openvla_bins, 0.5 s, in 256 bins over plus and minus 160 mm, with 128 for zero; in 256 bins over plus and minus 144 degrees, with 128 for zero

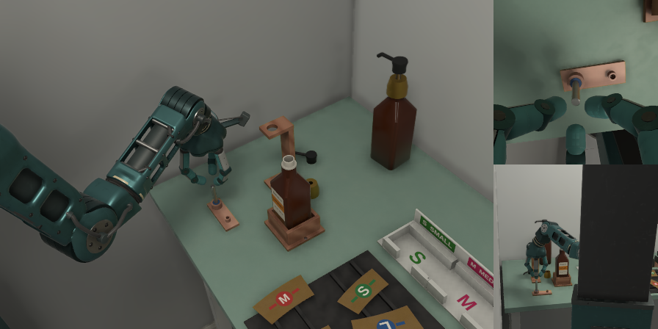R -77 24 1117, 10 73 68, -16 69 -71, 20, tips 0 -19 152, 16 9 152, -16 9 152. Base. Camera 872, -11 -72 -68

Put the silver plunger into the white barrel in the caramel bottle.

130 136 135 128 128 128 35 128 128 128 128 128 128 128 128 128 128 128 128
